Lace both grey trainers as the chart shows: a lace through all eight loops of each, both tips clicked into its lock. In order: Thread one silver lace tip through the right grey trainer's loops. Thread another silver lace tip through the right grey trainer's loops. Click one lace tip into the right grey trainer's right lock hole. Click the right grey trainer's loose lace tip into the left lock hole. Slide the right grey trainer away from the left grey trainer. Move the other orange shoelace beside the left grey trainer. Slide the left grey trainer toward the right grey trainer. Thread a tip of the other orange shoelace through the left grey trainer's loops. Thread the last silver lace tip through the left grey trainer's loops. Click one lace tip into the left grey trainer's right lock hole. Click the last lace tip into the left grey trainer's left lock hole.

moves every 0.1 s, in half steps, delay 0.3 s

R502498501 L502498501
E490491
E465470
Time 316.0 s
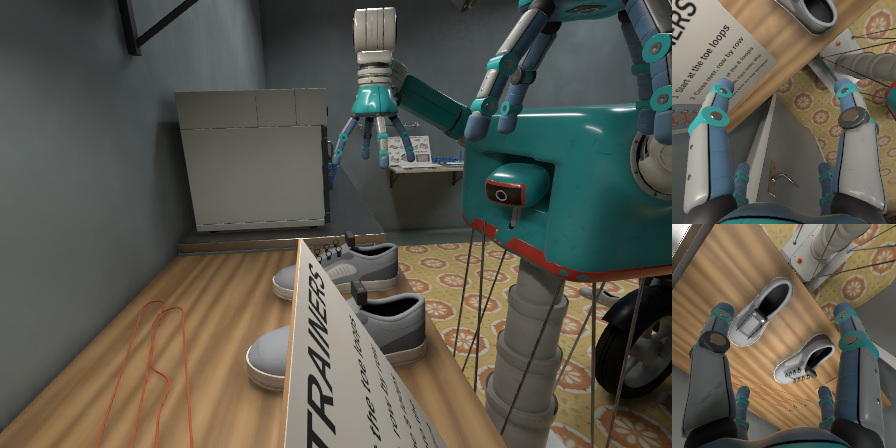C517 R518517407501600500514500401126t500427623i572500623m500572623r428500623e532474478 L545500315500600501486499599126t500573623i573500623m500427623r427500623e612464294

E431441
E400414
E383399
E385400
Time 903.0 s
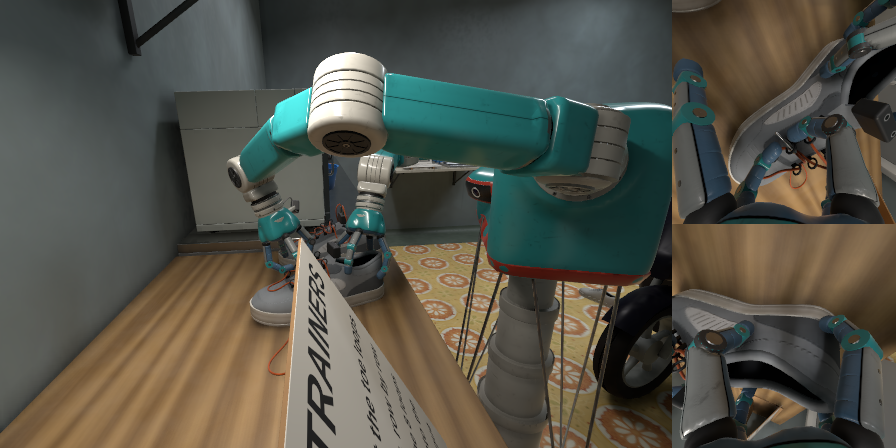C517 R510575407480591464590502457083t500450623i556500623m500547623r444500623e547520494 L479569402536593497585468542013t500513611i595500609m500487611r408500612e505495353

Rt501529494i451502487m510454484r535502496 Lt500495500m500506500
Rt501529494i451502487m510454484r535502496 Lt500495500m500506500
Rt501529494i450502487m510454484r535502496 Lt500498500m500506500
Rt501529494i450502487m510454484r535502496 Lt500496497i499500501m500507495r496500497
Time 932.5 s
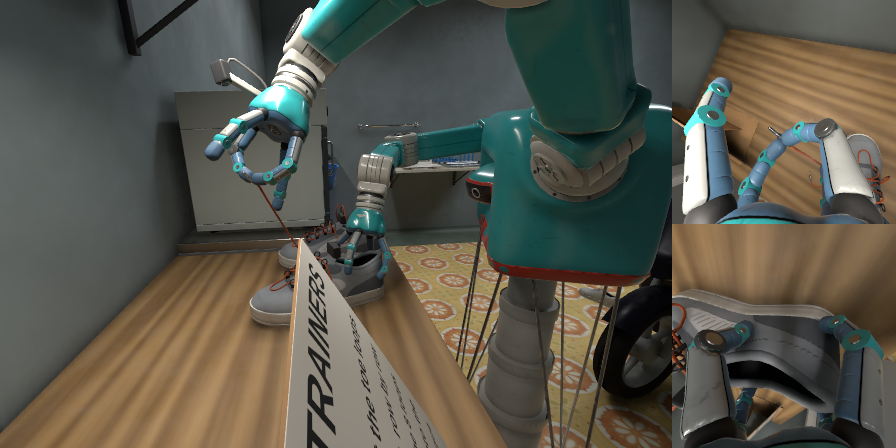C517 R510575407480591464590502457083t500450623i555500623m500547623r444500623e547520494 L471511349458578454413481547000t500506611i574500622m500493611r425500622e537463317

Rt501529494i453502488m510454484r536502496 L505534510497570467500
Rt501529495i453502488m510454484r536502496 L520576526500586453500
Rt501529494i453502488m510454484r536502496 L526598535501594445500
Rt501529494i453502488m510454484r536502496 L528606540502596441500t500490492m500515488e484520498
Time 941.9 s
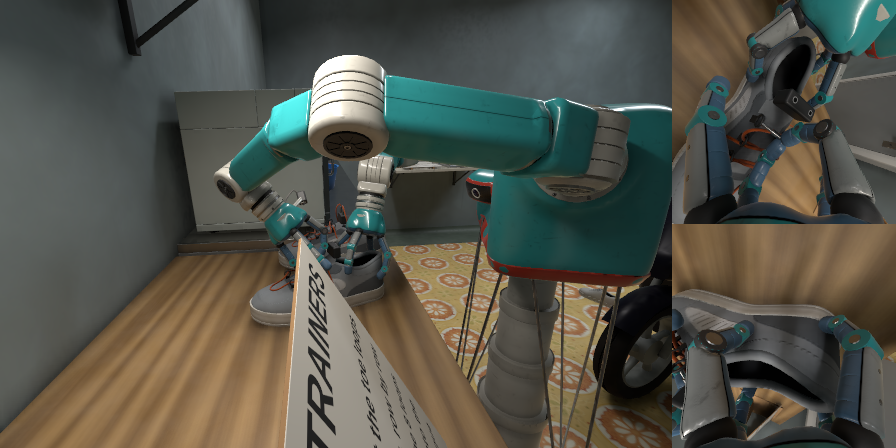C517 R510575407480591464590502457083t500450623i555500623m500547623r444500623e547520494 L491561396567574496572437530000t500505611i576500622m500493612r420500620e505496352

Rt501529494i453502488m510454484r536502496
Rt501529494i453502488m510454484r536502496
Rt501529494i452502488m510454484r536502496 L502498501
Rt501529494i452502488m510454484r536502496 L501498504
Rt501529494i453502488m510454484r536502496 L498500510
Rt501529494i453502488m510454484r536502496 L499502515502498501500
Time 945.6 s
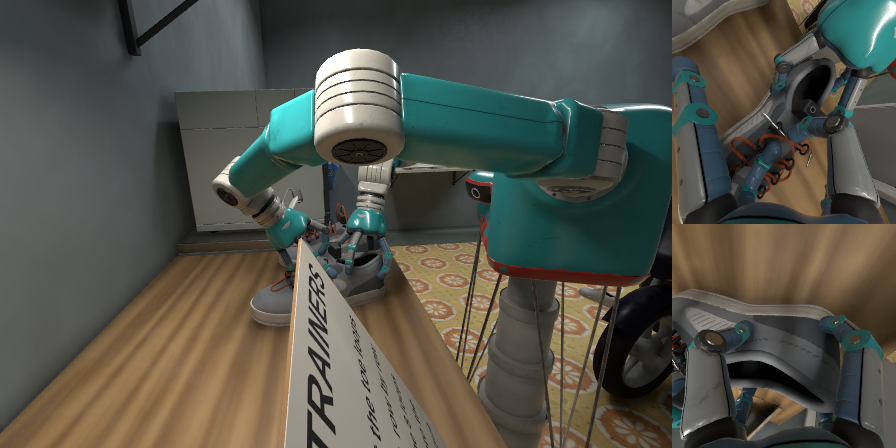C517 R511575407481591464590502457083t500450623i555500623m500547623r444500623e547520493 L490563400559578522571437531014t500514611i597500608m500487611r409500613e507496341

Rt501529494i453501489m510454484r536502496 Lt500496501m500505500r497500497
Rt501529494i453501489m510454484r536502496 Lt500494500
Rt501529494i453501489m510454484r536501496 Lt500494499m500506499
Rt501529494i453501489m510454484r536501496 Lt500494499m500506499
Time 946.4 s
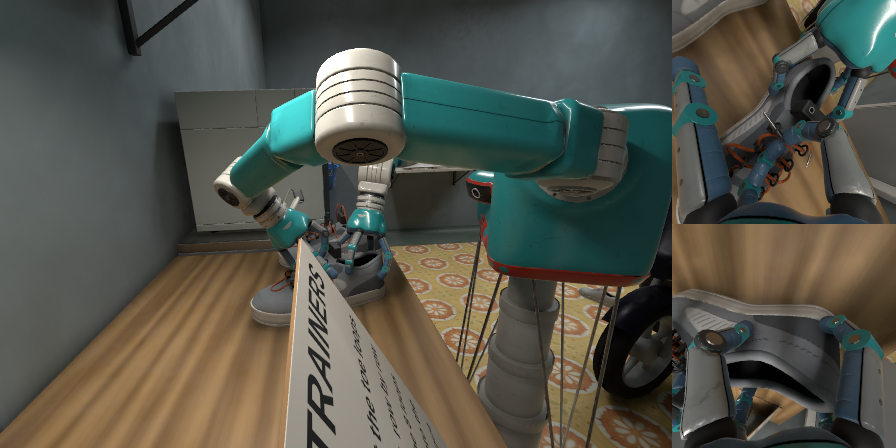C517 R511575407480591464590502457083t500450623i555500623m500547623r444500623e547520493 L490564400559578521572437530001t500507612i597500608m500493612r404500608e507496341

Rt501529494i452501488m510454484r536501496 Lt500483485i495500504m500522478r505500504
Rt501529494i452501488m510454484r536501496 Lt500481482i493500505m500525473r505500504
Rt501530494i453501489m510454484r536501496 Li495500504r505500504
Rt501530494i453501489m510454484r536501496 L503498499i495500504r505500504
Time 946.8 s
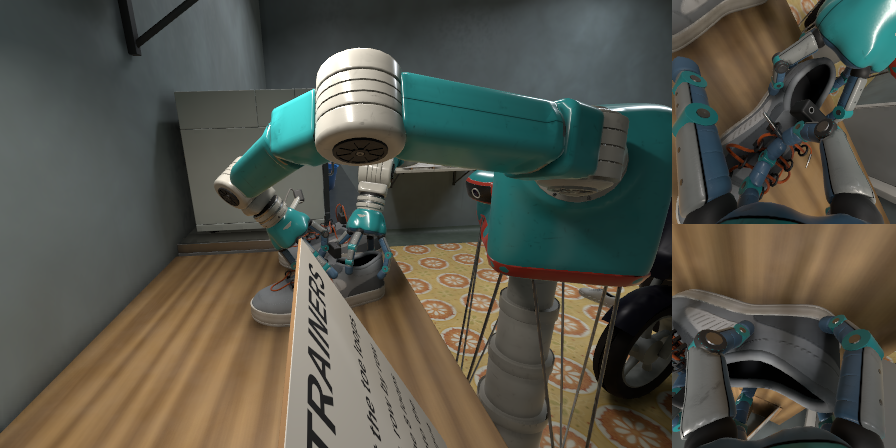C517 R511575407480591464590502457083t500450623i555500623m500547623r444500623e547520494 L491564400559578521572437530000t500506612i595500610m500494611r406500610e507496341

Rt501529494i453501489m510454484r536501496 L502496501t500484485i494500504m500522478r505500504
Rt501529494i453501489m510454484r536501496 L499496504t500486488m500519483r506500504
Rt501530494i453501488m510454484r536501496 L497496509t500489491i495500503m500516487
Rt501530494i451501487m510454484r536501496 L496496511t500491493i496500503m500512491
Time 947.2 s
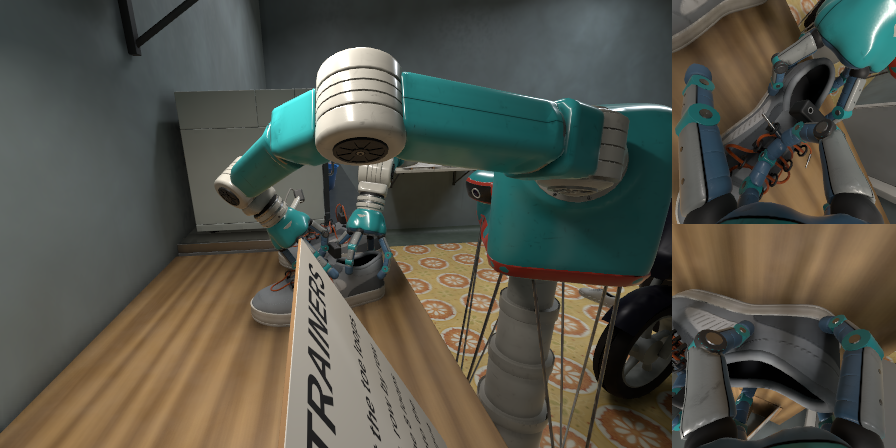C517 R511575407480591464590502457083t500450623i555500623m500547623r444500623e547520493 L491563400559578521572437530000t500505612i588500615m500494611r412500615e507496341

Rt501530494i451501487m510454484r536501496 L497496509t500494495i496500502m500509494r503500502
Rt501530494i451501487m510454484r536501496 Lt500495496i499500500m500507495r501500500
Rt501530494i451501487m510454484r536501496 Li503500498r499500499
Rt501530494i451501487m510454484r536501496 Li506500496r496500497
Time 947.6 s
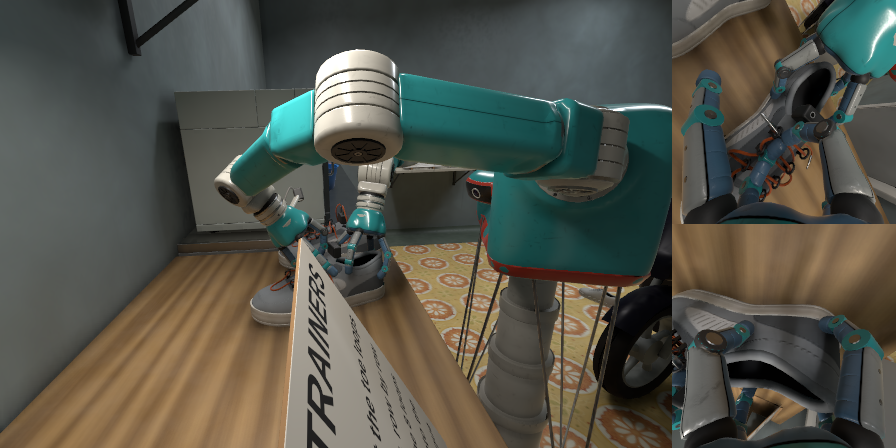C517 R511575407480591463590502457083t500450623i555500623m500547623r444500623e547520494 L490563401559578521571437531000t500506612i583500618m500494612r416500618e507496342

Rt501530494i451501487m510454484r536501496 Li506500496r495500497
Rt501530494i451501487m510454484r536501496 Li505500497r495500497
Rt501530494i451501487m510454484r536501496
Rt501530494i451501488m510454484r536501496 Lt500495496i502500498m500506495r498500498
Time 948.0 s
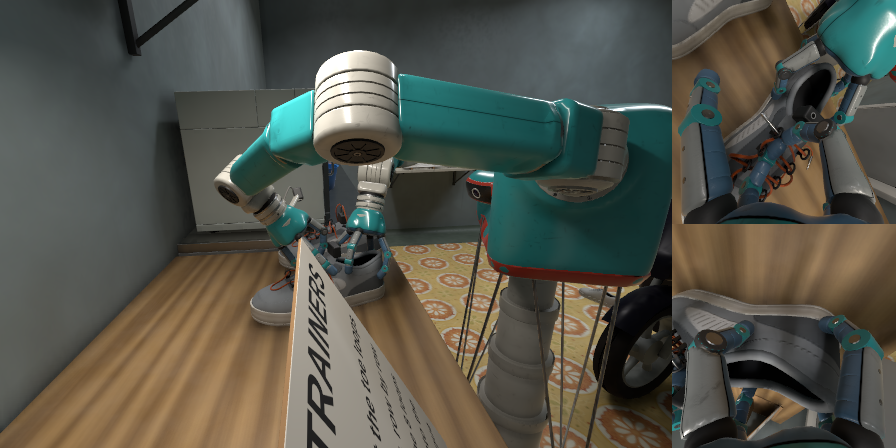C517 R511574407480591463590502457083t500450623i555500623m500547623r444500623e547520494 L490563402559578521571437531000t500506612i585500617m500494612r415500617e507496343

Rt501530494i451501487m510454484r536501496 L502498501496498499500t500499497i503500498m500502497r497500497
Rt501530494i451501487m510454484r536501496 L503496499498496499500t500504499i506500495m500496499r494500495
Rt501530494i452501488m510454484r536501496 L496486494504496501500t500507499i506500495m500493499r493500495
Rt501529494i452501488m510454484r536501496 L488482498502500505500t500507500m500493500
Rt501530494i452501488m510454484r536501496 L484488520485502507500t500504500
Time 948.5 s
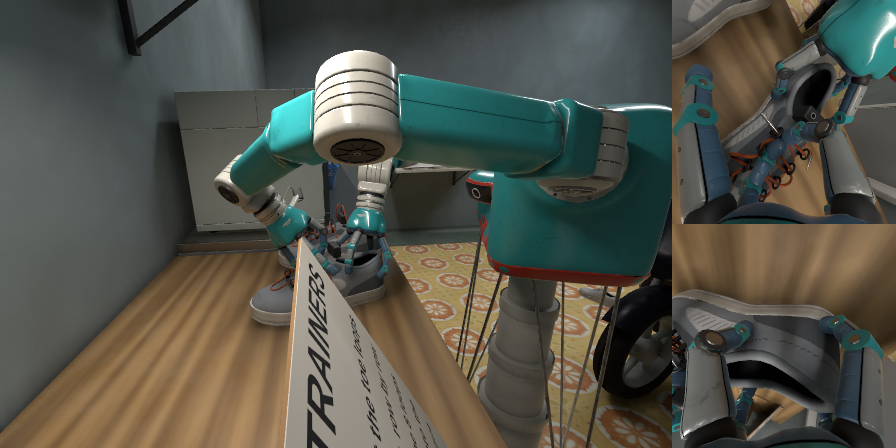C517 R511575407480591463590502457083t500450623i555500623m500547623r444500623e547520494 L490563402560578521571437532000t500507611i591500613m500493611r410500613e507496343

Rt501530494i452501488m510454484r536501496 L489496536471502511500t500501500m500498500e490478569
Rt501530494i451501487m510454484r536501496 L497502526469502514500m500499501
Rt501529494i451501487m510454484r536501496 L505508508472504518500
Rt501529494i450501487m510454484r536501496 L511510500475504516500
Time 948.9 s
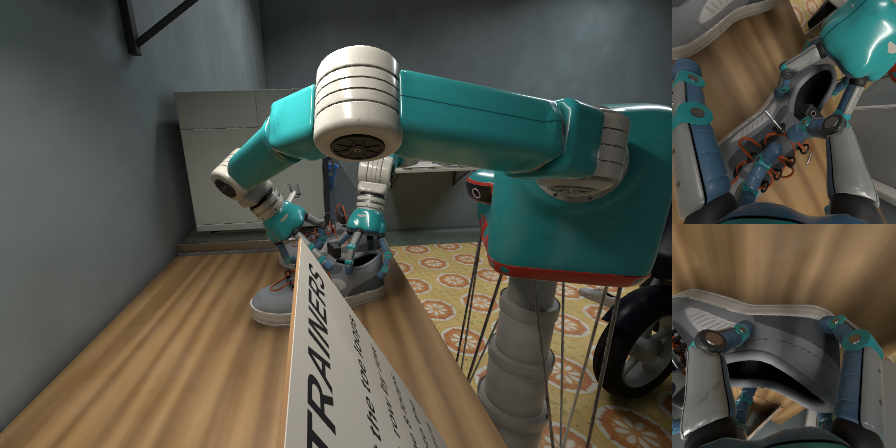C517 R511575407480591464590502457083t500450623i555500623m500547623r444500623e547520494 L488561402557580519572440534013t500514611i595500609m500488610r403500608e506495345

Rt501530494i453501489m510454484r536501496 L510508502480504514500
Rt501530494i453501489m510454484r536501496 L504502499488504509500
Rt501529494i451501487m510454484r536501496
Rt501529494i451501487m510454484r536501496 L503498499
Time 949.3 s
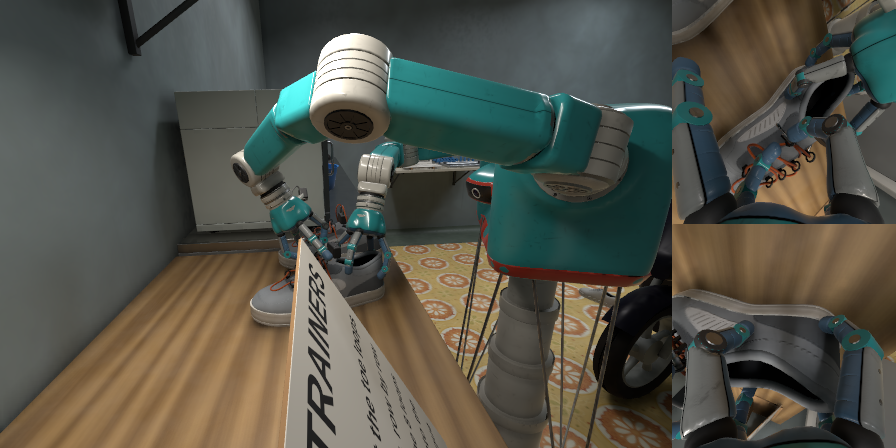C517 R511575407480591464590502457083t500450623i555500623m500547623r444500623e547520494 L488563406548588500579457544014t500513611i596500609m500486611r404500608e506490355

Rt501530494i452501488m510454484r536501496
Rt501530494i452501488m510454484r536501496
Rt501530494i451501487m510454484r536501496
Rt501530494i451501487m510454484r536501496 Lm500501500
Rt501530494i452501488m510454484r536501496
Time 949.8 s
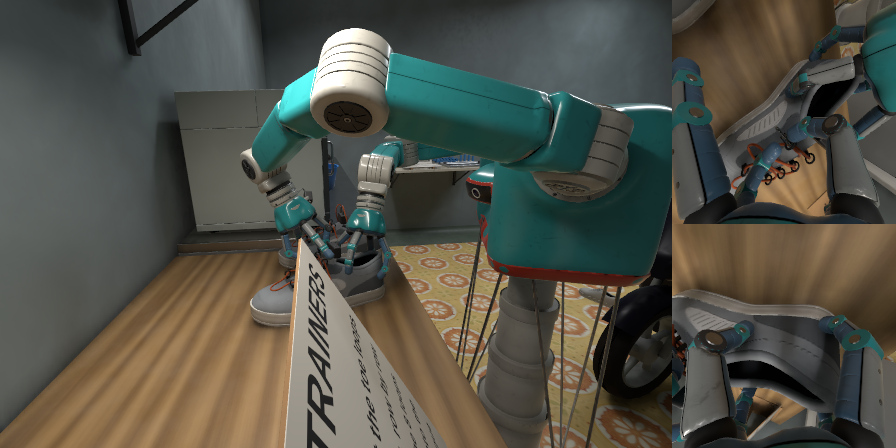C517 R511575407480591464590502457083t500450623i555500623m500547623r444500623e547520494 L489564406544589494581462544013t500513611i596500609m500487611r404500608e506489356

Rt501530494i452501488m510454484r536501496 L503498497t500495500m500505500
Rt501530494i451501488m510454484r536501496 Lm500505500
Rt501529494i452501488m510454484r536501496 Lt500495500m500505500
Rt501529494i452501488m510454484r536501496 Lt500495500m500506499
Rt501530494i452501488m510454484r536501496 Lt500495500m500506499
Rt501530494i452501488m510454484r536501496 Lt500501500m500506499
Rt501529494i452501488m510454484r536501496 Lt500498498m500504497
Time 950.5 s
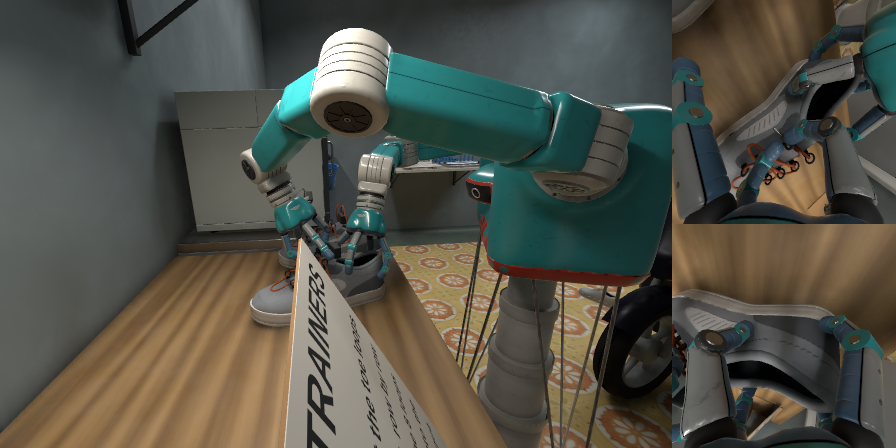C517 R511575407480591464590502457083t500450623i555500623m500547623r444500623e547520493 L489564405544589495581462544005t500509611i596500609m500490612r404500608e506488356

Rt501529494i452501488m510454484r536501496 Lt500496497i498500502m500506495r501500501
Rt501530494i452501488m510454484r536501496 Lt500495497i497500503m500506495r502500502
Rt501530494i452501488m510454484r536501496 Lt500495497i496500503r503500502
Rt501530494i452501488m510454484r536501496 Lt500494496i496500503m500508494r503500502
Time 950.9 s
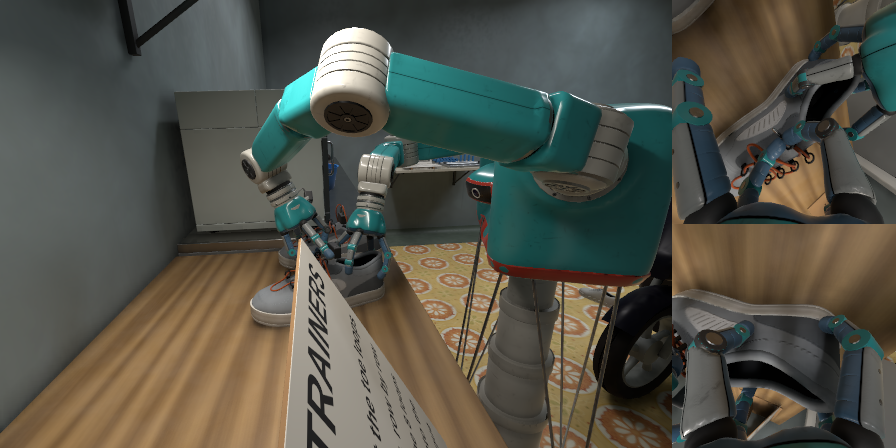C517 R511575407480591464590502457083t500450623i555500623m500547623r444500623e547520493 L489564405544589494581462544001t500507611i596500609m500493612r404500608e506488356

Rt501529494i452501488m510454484r536501496 L499498502r502500502
Rt501529494i452501488m510454484r536501496 L497500509t500493495i497500502m500510493r504500503
Rt501530494i450501487m510454484r536501496 L495500515i497500503m500510492r505500504
Rt501530494i449501486m510455484r536501496 L493500519t500492494i496500503m500511491r503500503
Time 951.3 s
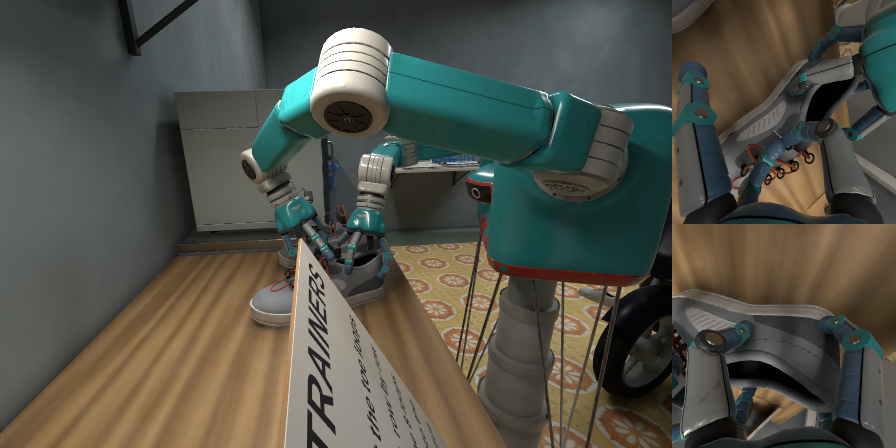C517 R511575407480591464590502457083t500450623i555500623m500547623r444500623e547520493 L489564405545589494581462544000t500507611i592500612m500493612r407500611e506488356

Rt501530494i449501486m510455484r536501496 L491496520m500512491r503500502
Rt501530494i451501487m510454484r536501496 L493490521504500506500t500491493i499500501r501500501
Rt501530494i453501489m510454484r536501496 L493480521508500513500i498500501m500513490r499500499
Rt501530494i451501488m510454484r536501496 L487466531517502523500t500491492i497500502m500514489r498500499
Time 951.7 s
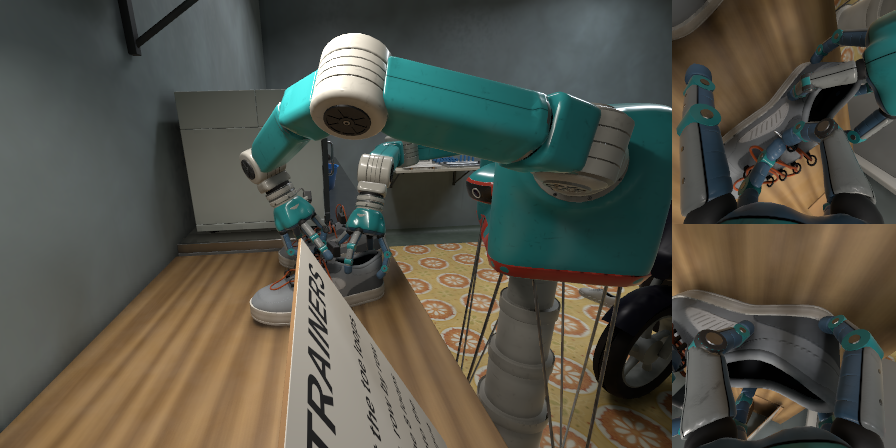C517 R510574407480591463590502456083t500450623i555500623m500547623r444500623e547520494 L488564407545589494581462544000t500507612i589500614m500493611r410500614e506490358

Rt501530494i451501487m510454484r536501496 L482454544526502528500r501500500
Rt501530494i451501487m510454484r536501496 L478446556533500531500i495500503r502500501
Rt501530494i451501487m510454484r536501496 L478450554534500529500r503500502e512470479
Rt501530494i451501487m510454484r536501496 L483462541526500522500i496500502r506500503e509478486
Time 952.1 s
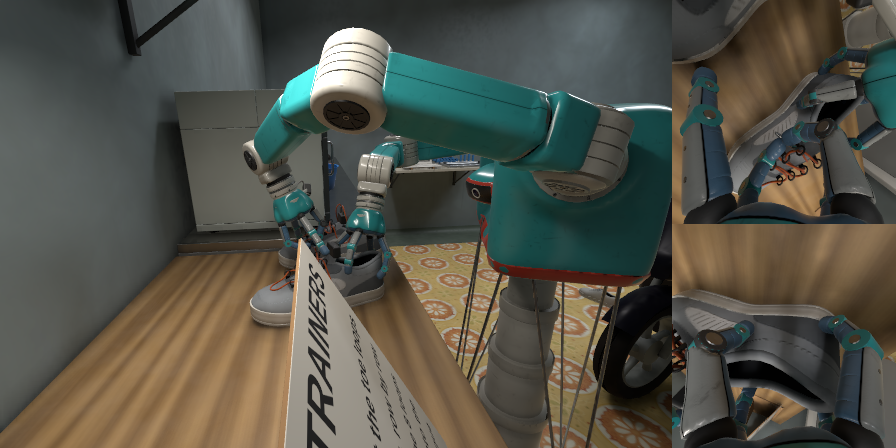C517 R510575407480591463590502457083t500450623i555500623m500547623r444500623e547520494 L485559414534594502586468541000t500506612i585500617m500493612r412500616e507485357

Rt501530494i451501487m510454484r536501496 L491476524517500512500i496500502r505500503
Rt501530494i451501487m510455484r536501496
Rt501530494i451501487m510455484r536501496 L499496502i497500502r504500502
Rt501530494i451501488m510454484r536501496
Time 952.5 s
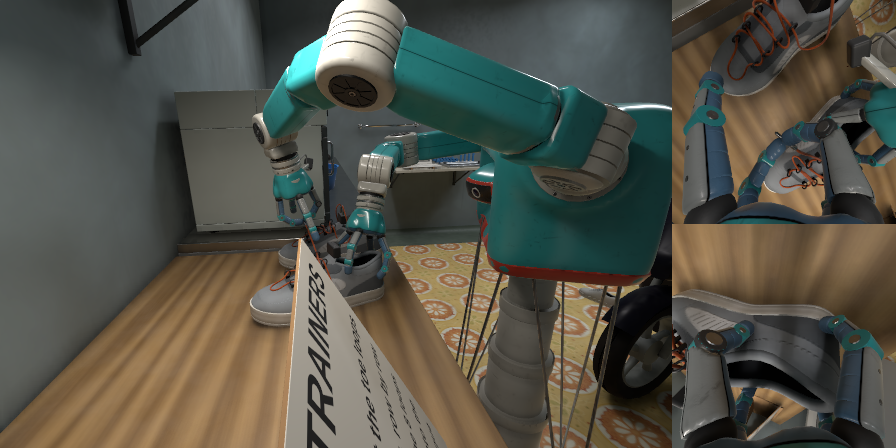C517 R510575407480591464590502457083t500450623i555500623m500547623r444500623e547520494 L480551424517596521591476535000t500506612i581500619m500493612r416500618e509481354

Rt501530494i451501488m510454484r536501496
Rt501530494i451501487m510454484r536501496 Li500500499m500513490r503500501
Rt501530494i451501487m510455484r536501496 L502490501502498507500
Rt501530494i451501487m510455484r536501496 L501476503506494519500
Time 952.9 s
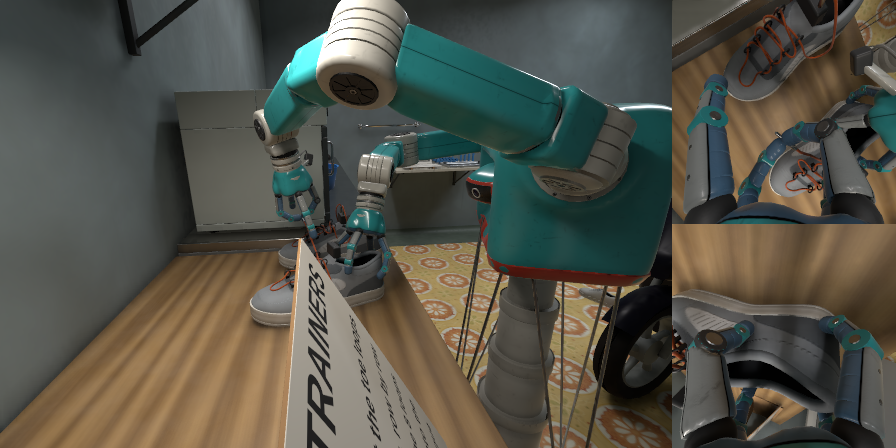C517 R510575407480591464590502457083t500450623i555500623m500547623r444500623e547520494 L480550426515596524591477534000t500506612i578500621m500493612r422500621e509480354

Rt501530494i451501488m510454484r536501496 L499452508514488539500i498500501
Rt501530494i451501487m510454484r536501496 L498426512523480559500
Rt501530494i451501488m510454484r536501496 L501408515527478567500
Rt501530494i451501487m510454484r536501496 L502404518528478563500e569408487
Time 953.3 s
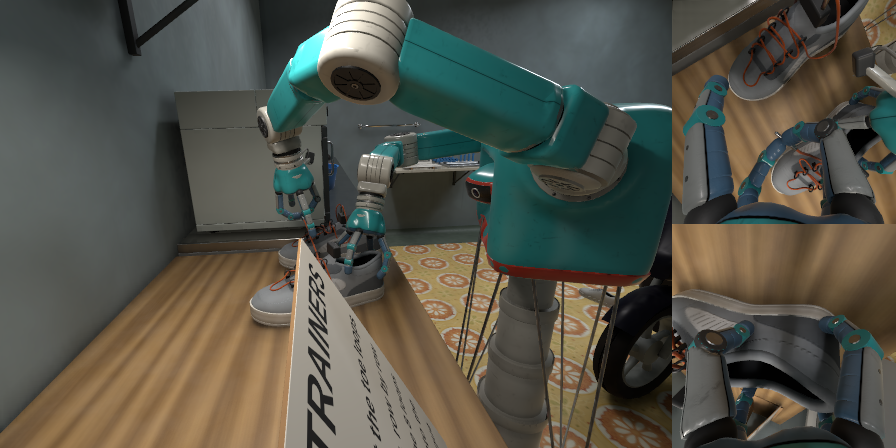C517 R510575407480591464590502457083t500450623i555500623m500547623r444500623e547520494 L479548426509596526592482536000t500506612i577500621m500493612r424500622e511478352

Rt501530494i451501487m510455484r536501496 L500406519525480556500t500490491m500514489
Rt501530494i451501488m510455484r536501496 L497402520521484542500
Rt501530494i450501487m510455484r536501496 L495398519521484529500t500491492m500513490
Rt501530494i450501487m510455484r536501496 L491410514519480518500e525474501
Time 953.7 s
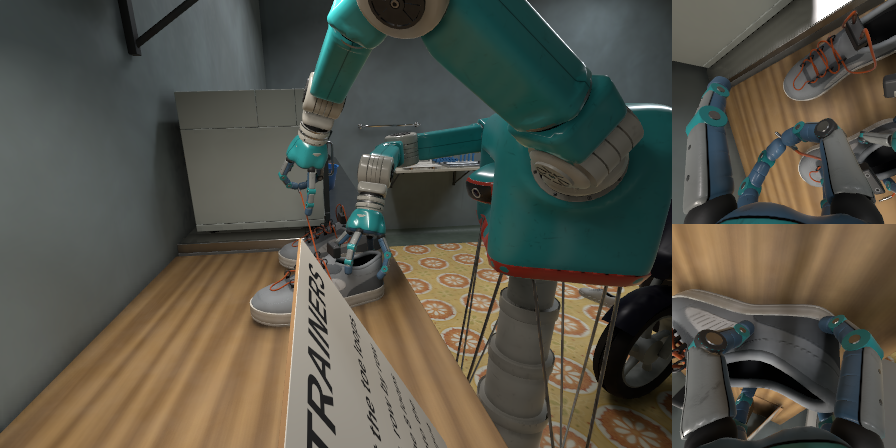C517 R510575407480591464590502457083t500450623i555500623m500547623r444500623e547520494 L478531429462583540585515550000t500506612i575500622m500493612r424500622e523460345

Rt501530494i452501488m510455484r536501496 L488432509517472506500e519476513
Rt501530494i451501488m510455484r536501496 L484478498514452486500e505486534
Rt501530494i450501487m510455484r536501496 L479530486512434466500e488500551
Rt501530494i452501488m510455484r536501496 L473568475513420452500e473514563
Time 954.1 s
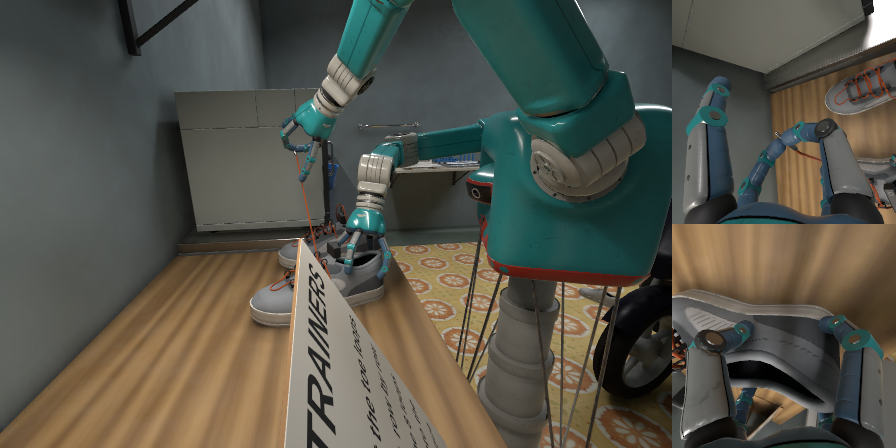C517 R510575407480591464590502457083t500450623i555500623m500547623r444500623e547520494 L476509434437564544571524566000t500506612i575500622m500493612r424500622e532450346

Rt501530494i451501488m510455484r536501496 L470586470514410443500
Rt501530494i450501487m510455484r536501496 L471592468515408442500
Rt501530494i450501487m510455484r536501496 L470590470515410442500
Rt501530494i451501487m510455484r536501496 L469592468515410442500t500490492m500515488
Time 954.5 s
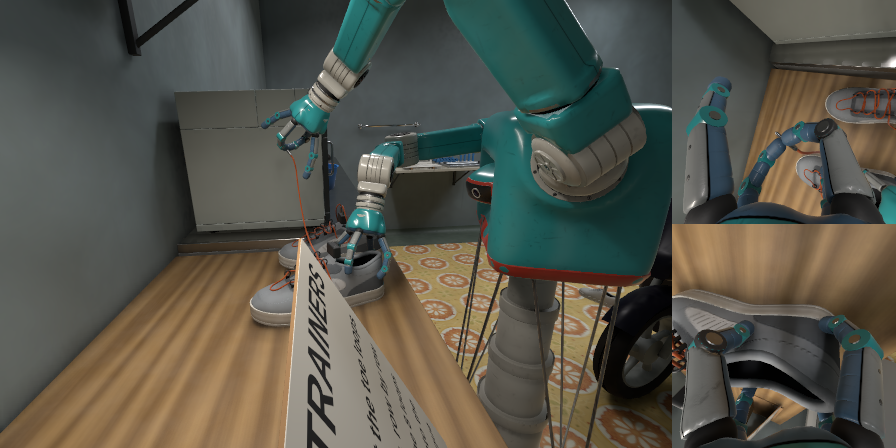C517 R510575407480591464590502457083t500450623i555500623m500547623r444500623e547520494 L472515431438575523541505591000t500506612i575500622m500493612r424500622e529451354

Rt501521497i464501495m507465491r526501499 L467594467514412443500
Rt500506500i489500501m503490500r508500501 L463590467513420452500t500488490m500517485
Rt500499500i501500500m500501500r499500500 L457584467510430465500t500486488m500520482
Rt500498500i502500500m500502500r498500500 L446580468505444481500t500485486m500522479
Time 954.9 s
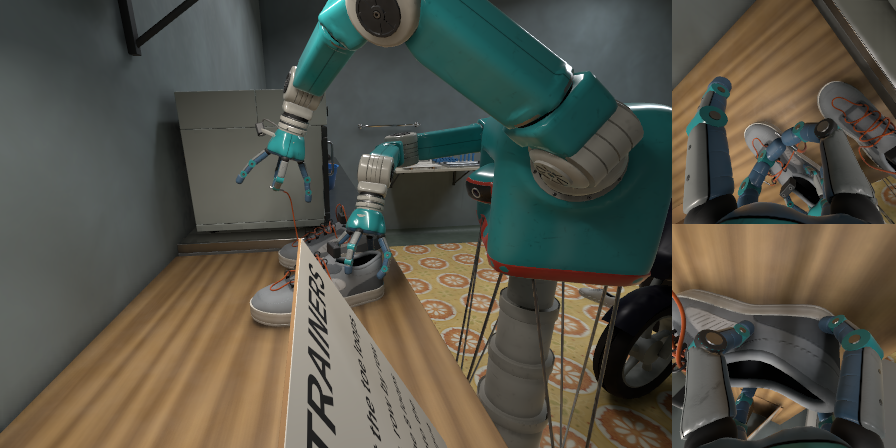C517 R510575407480591464590502457083t500450623i555500623m500547623r444500623e547520494 L465538423476597499464492593000t500506612i575500622m500493612r424500622e515468366

Rt500497500i502500500m500503500r497500500 L439578467503458492500t500489490i499500500m500517485r502500501
Rt500496500i503500500m500504500r496500500 L444580467503468499500t500491492m500514488
R502496501t500485499i512500500m500517499r487500499 L457580465499478502500r501500501
R504482506t500485500i514500500m500520499r484500499 L476584466499488502500i501500500e489554507
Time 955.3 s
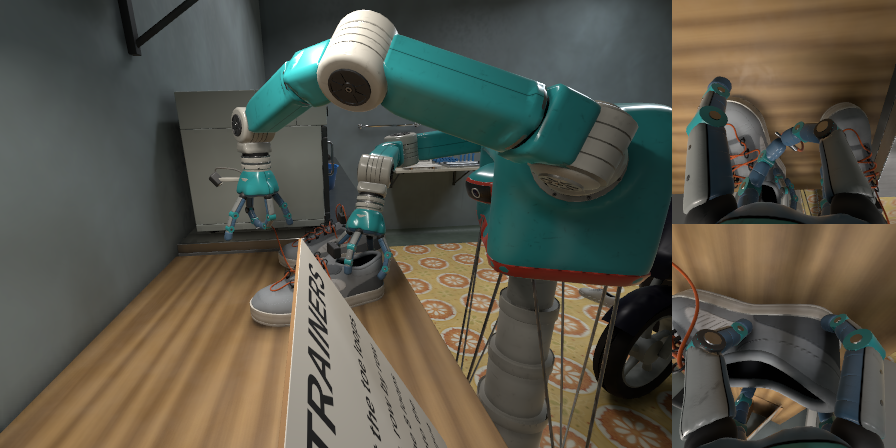C517 R510575407481591463590502457089t500447623i558500623m500550623r441500623e547520494 L455557416500600499424500565000t500506612i575500622m500493612r424500622e507487371

R509464512t500489500i508500500m500514500r490500500 L491582471m500514489r499500500e491548497
R515440523i500500501r499500500 L497570480e495542496
R520422533i498500500m500501500r504500501 L500556487
R526416546503502499500t500497500i502500500m500503500r502500500 L503536497
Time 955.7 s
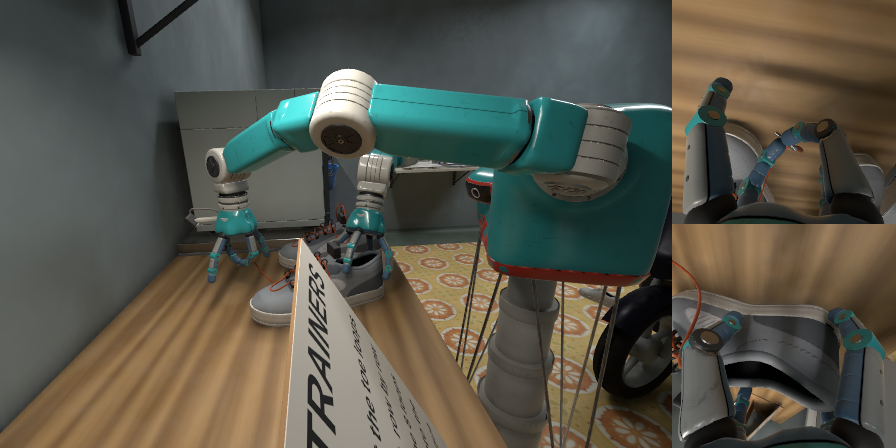C517 R511573408481591463590502457121t500433623i571500623m500567623r426500622e547518496 L447575409500600500415501553000t500506612i575500622m500493612r425500623e504500372

R532422554503502497500t500497500 L503520499t500493495m500510493
R538436565506504494500i502500500r499500500 L500506500500498500500t500498499m500503498
R542450579509506493500 L503504503t500501500m500499500
R545458587511506493500 L512510515t500503500m500498500
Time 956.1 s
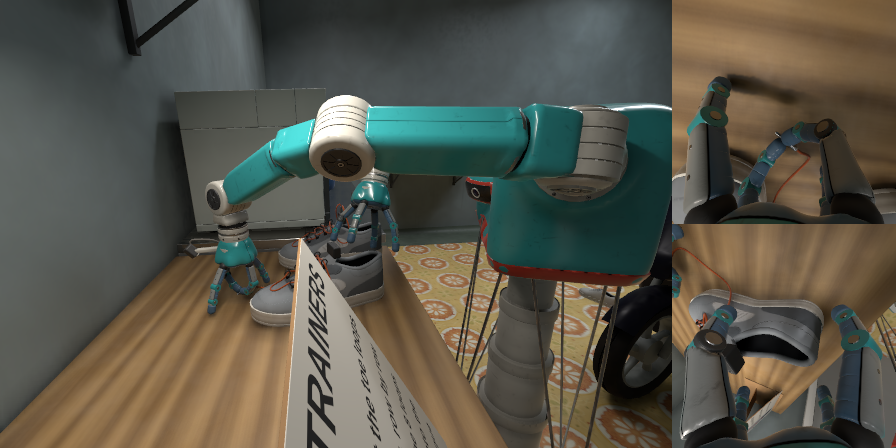C517 R514559415480591464590502456126t500430623i571500623m500571623r428500623e547512503 L447586407500600500416500554000t500506612i575500622m500493612r424500622e504505372

R547462587512506491500 L518516526t500504500m500496500
R547464587512506491500 L516518521t500505500i499500500m500495500r501500500
R545462587512506491500 L511520510t500506499i505500497m500494499r492500495
R545462587512506491500 Lt500504499i506500496r490500494
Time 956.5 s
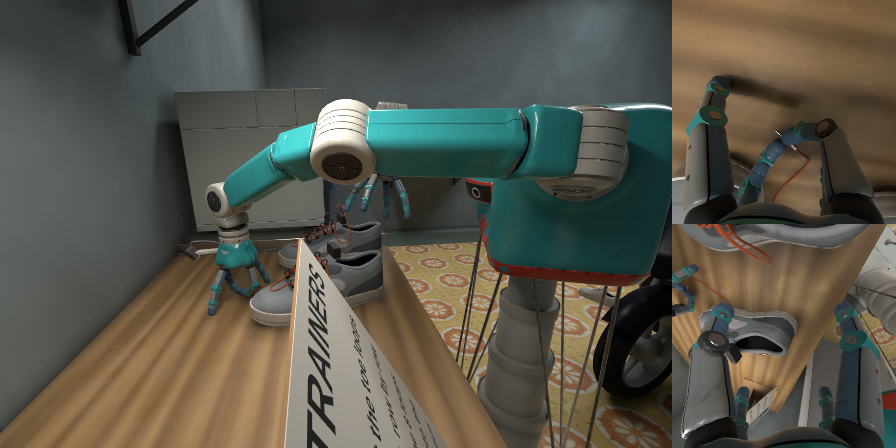C517 R524547433483594471588501452126t500427623i573500623m500573623r427500623e552502520 L447587408500600501415500553003t500508612i577500621m500492612r423500622e504506373

R545462587512506491500 L508518503i512500492m500498500r483500488
R545462587512508491500 Li512500491r487500490
R543462586512508491500 Li512500491r488500490
R545462587512506491500 Li508500493
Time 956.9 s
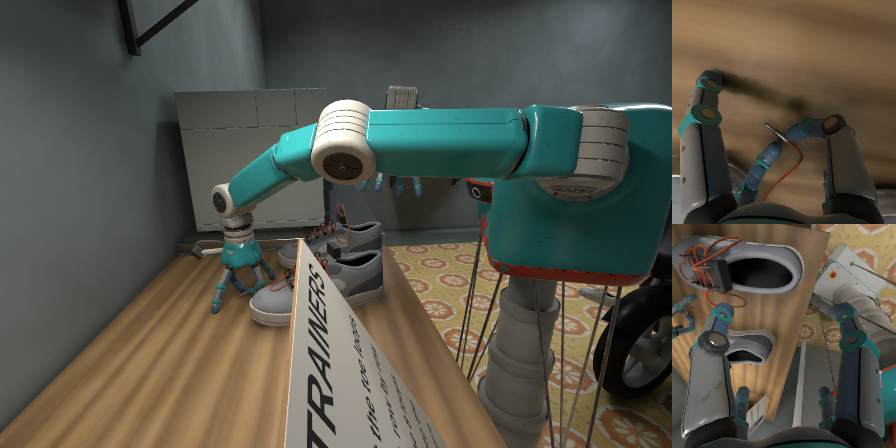C517 R534539452487597479585500448126t500427623i573500623m500573623r427500623e560496534 L448588411500600501415500553014t500514611i585500616m500486611r414500616e504507374

R547462587512506491500 Li503500498r499500500
R545462587512506491500 Li499500501r503500503
R546462585512506491500e569472550 Li498500502r504500504
R544462584512506491500 Lt500501501m500499501
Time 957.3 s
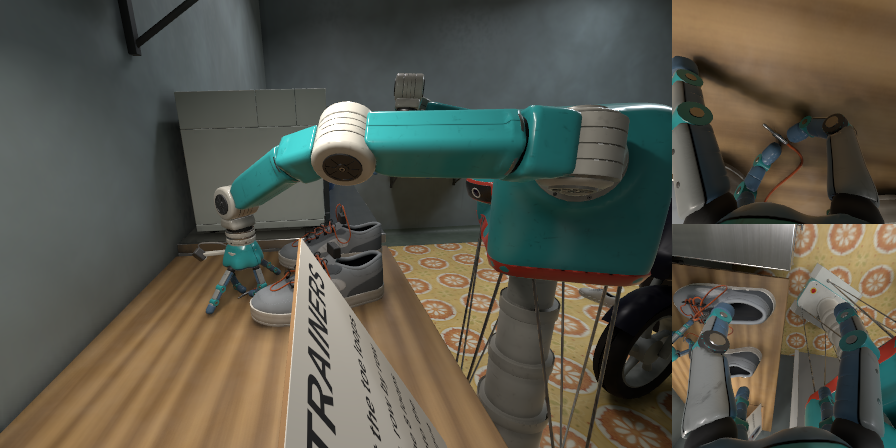C517 R544532471492599487583499444126t500427623i573500623m500573623r427500623e571491547 L449589411500600500415500553014t500514610i598500606m500486610r400500604e504507374

R540464576511506493500 Lt500501502
R529476555508504495500
R518486532504504495500 Lm500499502
R508492513
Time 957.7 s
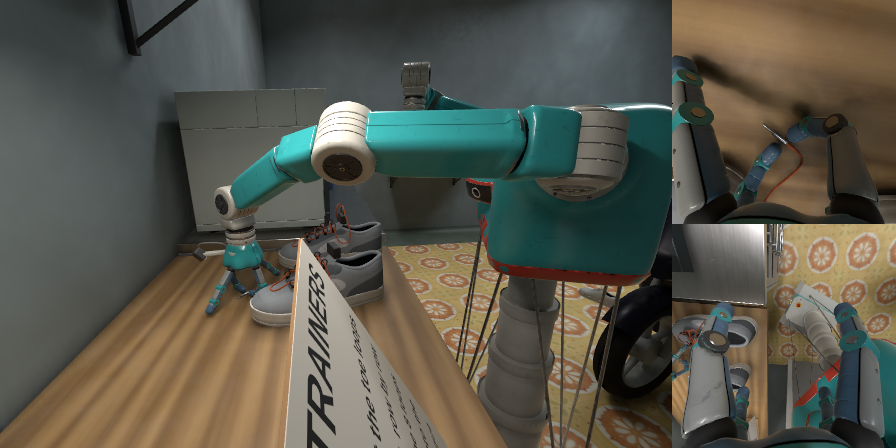C517 R554524490497600496580500440126t500427623i573500623m500573623r427500623e586486557 L449589411500600500415500553014t500514610i597500608m500487610r403500608e504507374

hold
hold
Lm500498502
hold
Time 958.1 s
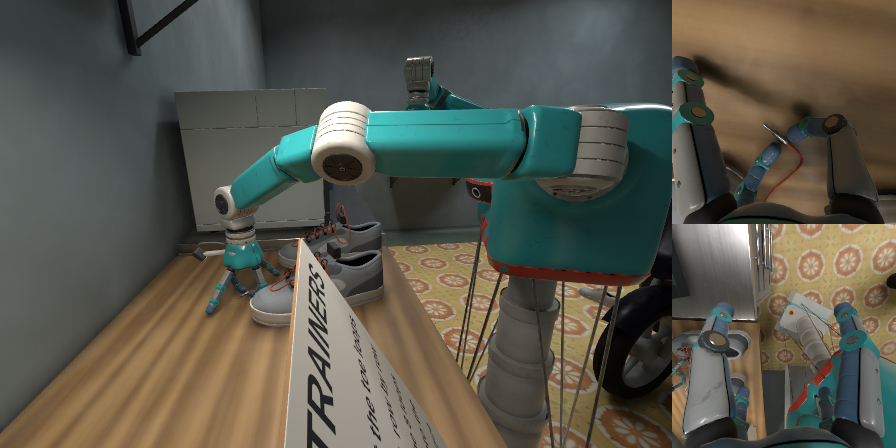C517 R557521496500600498578499438126t500427623i573500623m500573623r427500623e590485559 L449589411500600500415500553014t500514611i597500608m500487611r404500609e504507374

hold
R499498497 Lt500502502
hold
hold
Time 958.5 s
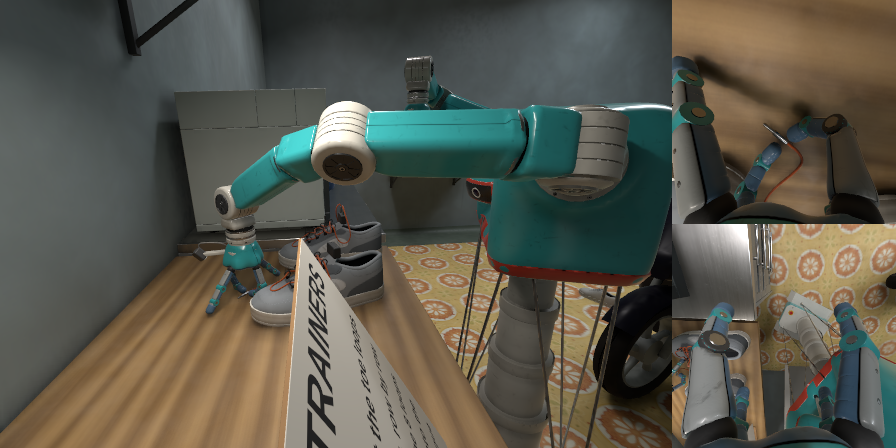C517 R557521496500600498578499438126t500427623i573500623m500573623r427500623e590485559 L449589411500600500415500553014t500514611i597500608m500487611r404500609e504507374

hold
R500498500
Lm500497502
Lt500502503
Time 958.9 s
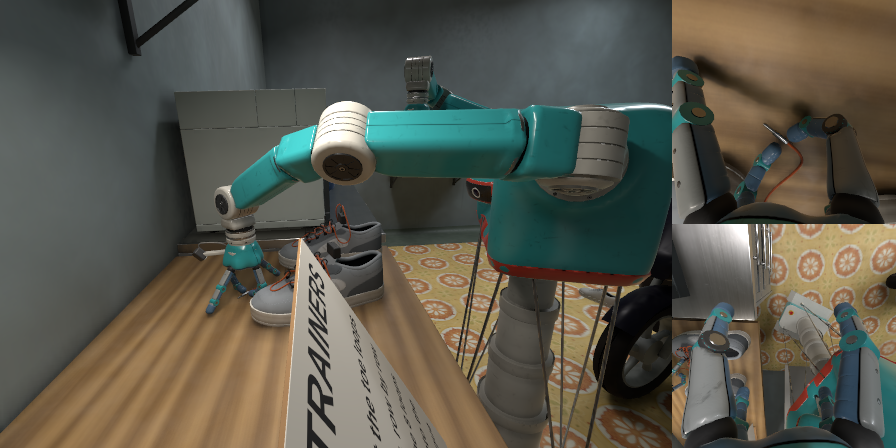C517 R557521496500600498578499438126t500427623i573500623m500573623r427500623e590485559 L449589411500600500415500553014t500514611i597500608m500487611r404500609e504507374

hold
hold
L503504497t500503503
Lt500498502m500502502
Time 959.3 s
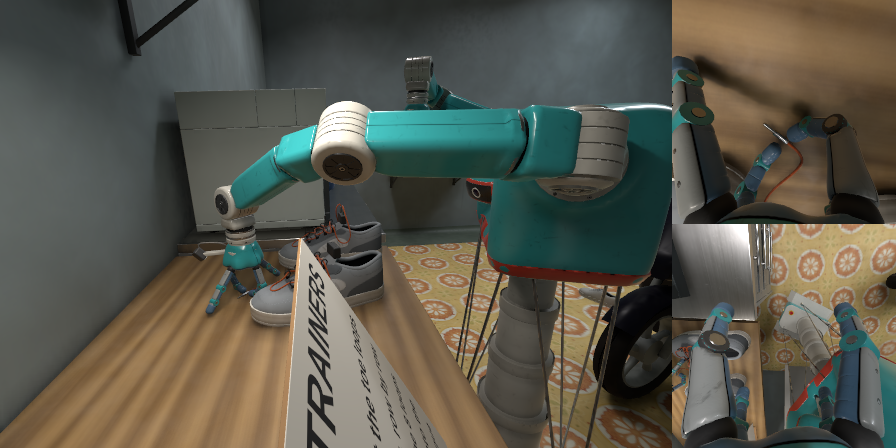C517 R557521496500600498578499438126t500427623i573500623m500573623r427500623e590486559 L449589411500600500415500553014t500513611i597500608m500486611r404500609e504507374

Lt500496501m500504501
L503504497t500495500m500505500
Lt500495500m500506500
Lt500495500m500505500
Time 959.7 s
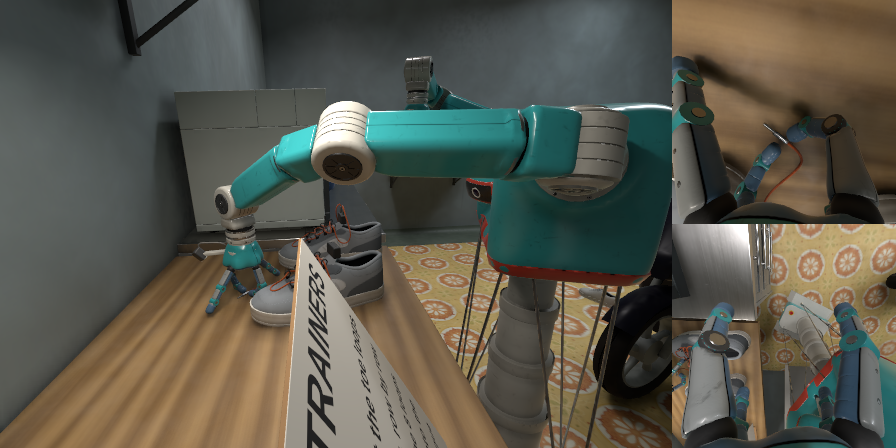C517 R557521496500600498578499438126t500427623i573500623m500573623r427500623e590486559 L448589411500600500415500553014t500513611i597500608m500486611r404500609e504507374

Lt500496500m500505500
Lt500498497i498500502m500505496r501500501
Lt500498497i496500503r502500501
Lt500496497m500506496r502500502
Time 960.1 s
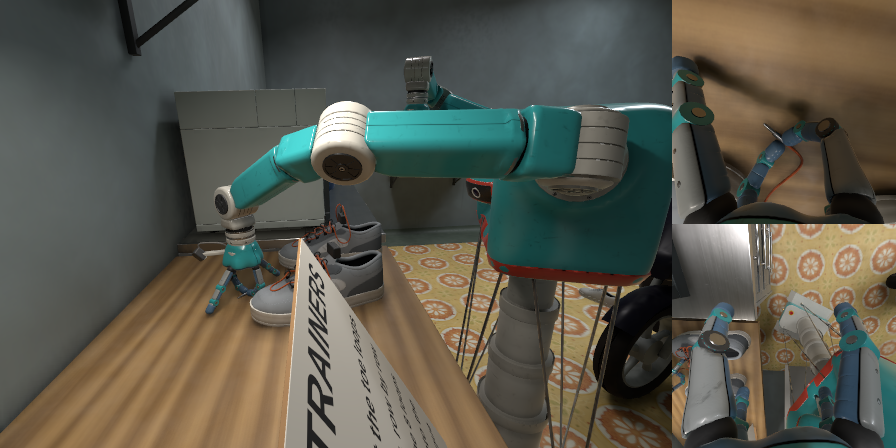C517 R557521496500600498578499438126t500427623i573500623m500573623r427500623e590486559 L449589411500600500415500553001t500506611i597500608m500492611r404500609e504507374

L503496499t500496499i497500502r502500502
L503492499i498500502r504500503
L503486499t500496498r502500502
L501480498
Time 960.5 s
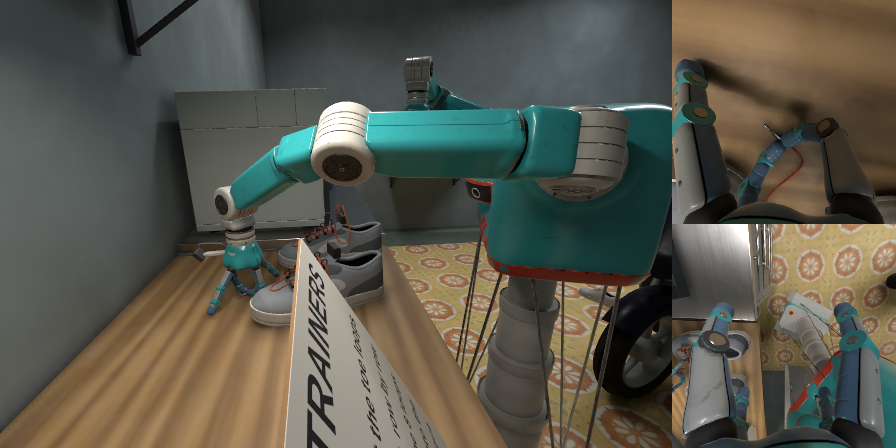C517 R557521496500600498578499438126t500427623i573500623m500573623r427500623e590486559 L449589411500600500415500553000t500506610i593500611m500493610r405500609e504507374

L501474498t500495497i498500502m500508495r502500502
L503470499t500495496i499500501m500509494r501500501
L502464501
L502464501t500494495m500510492r501500500
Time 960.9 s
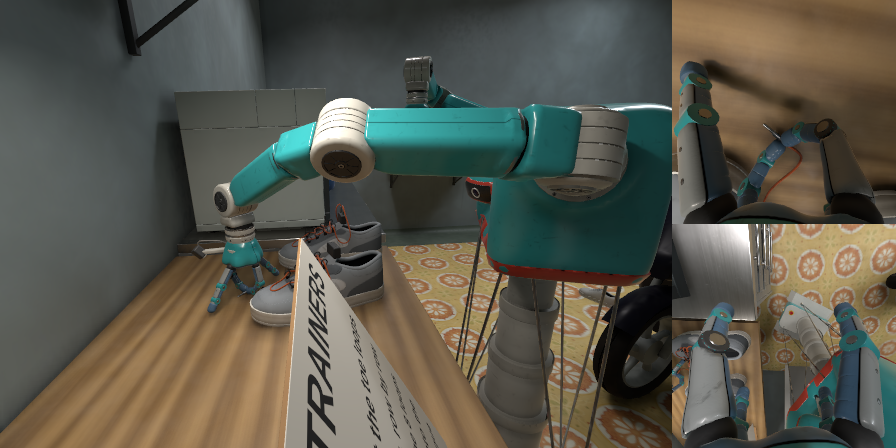C517 R557521496500600498578499438126t500427623i573500623m500573623r427500623e590486559 L449587410500600500415500553000t500506611i592500612m500492611r407500611e504505374

L503476499t500493495m500511492
L503488499t500493494m500512491r501500501
Lt500492494r504500503
Lt500492493m500514489r505500504
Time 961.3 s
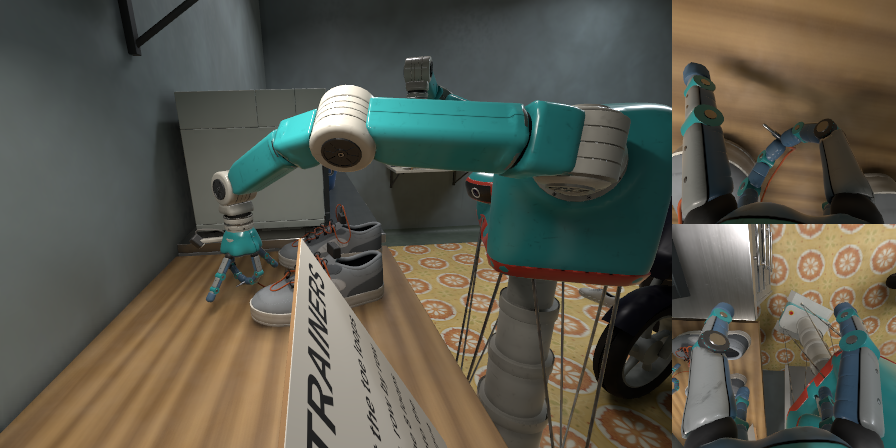C517 R557521496500600498578499438126t500427623i573500623m500573623r427500623e590486559 L449580410500600500415500553000t500505611i591500613m500493611r409500613e504500372

L502496501500502500500t500491493i499500501r502500502
L509490499501512498500t500491492m500515488r501500501
L520478499499524496500t500490492m500516487r499500499
L537458497498548489500
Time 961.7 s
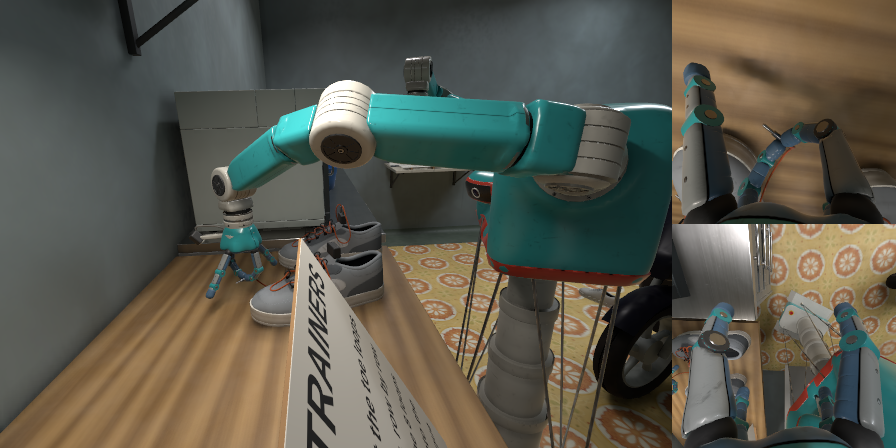C517 R557521496500600498578499438126t500427623i573500623m500573623r427500623e590486559 L449579410500600500415501553000t500505611i591500613m500493611r412500616e504500372

L553440494496570482500t500489491i499500501m500517486
L562430493497584480500t500489490m500518485
L569424493497588478500
L570424494496590477500t500488489i499500501m500519483r497500498e514450486
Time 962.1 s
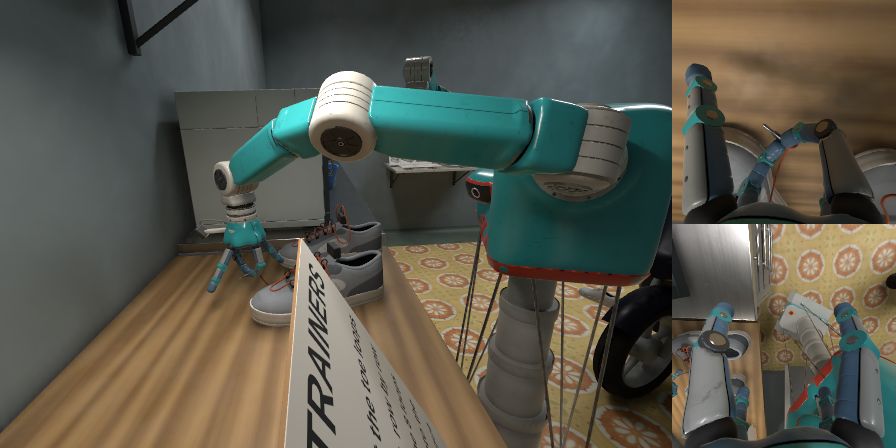C517 R557521496500600498578499438126t500427623i573500623m500573623r427500623e590486559 L454574410506600498432506573000t500505611i590500614m500493611r414500617e505494369

L569426493496590477500t500487489m500520482e516450491
L570424495496592475500
L570424495496590475500t500486487i499500501m500521480r499500499
L569428493496588477500
